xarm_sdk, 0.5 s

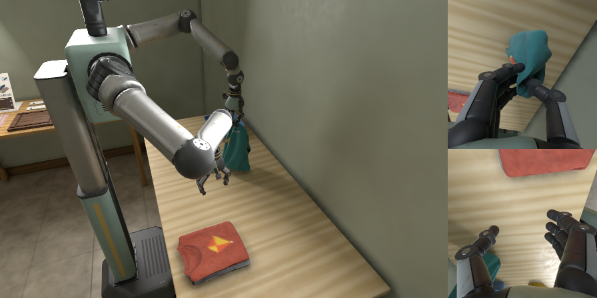R 364 -275 175, 1 0 -100, -100 0 -1, 82, tips 0 -51 145, 23 49 146, 0 49 146, -23 49 147. L 570 15 275, 1 -1 -100, 98 22 1, 1, tips 0 7 143, 23 -5 145, 0 -12 147, -23 -5 144. Base. Camera 131 -1022 897, 28 77 -57, 94 -34 0
right.set_servo_cartesian([363.7, -274.6, 175.5, -179.5, 0.3, -90.1])
right.set_gripper_position(554)
right.move_thumb(0.0, -50.9, 144.5)
right.move_index(23.0, 49.1, 146.3)
right.move_middle(0.0, 49.0, 146.4)
right.move_ring(-23.0, 48.7, 146.9)
left.set_servo_cartesian([570.0, 15.5, 274.8, 179.6, 0.5, 102.4])
left.set_gripper_position(8)
left.move_thumb(0.0, 6.6, 142.7)
left.move_index(23.0, -5.0, 144.7)
left.move_middle(0.0, -12.2, 147.2)
left.move_ring(-23.0, -4.7, 144.4)
base.move(0.0, 0.0, 0.0)

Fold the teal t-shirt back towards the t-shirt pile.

right.set_servo_cartesian([363.7, -274.5, 175.6, -179.5, 0.3, -90.1])
right.set_gripper_position(552)
right.move_thumb(0.0, -50.9, 144.4)
right.move_index(23.0, 49.1, 146.2)
right.move_middle(0.0, 49.1, 146.8)
right.move_ring(-23.0, 48.6, 147.2)
left.set_servo_cartesian([579.7, -2.1, 270.9, 179.2, 0.5, 90.0])
left.set_gripper_position(0)
left.move_thumb(0.0, -1.1, 138.9)
left.move_index(23.0, -4.2, 143.6)
left.move_middle(0.0, -2.6, 143.8)
left.move_ring(-23.0, -3.9, 144.5)
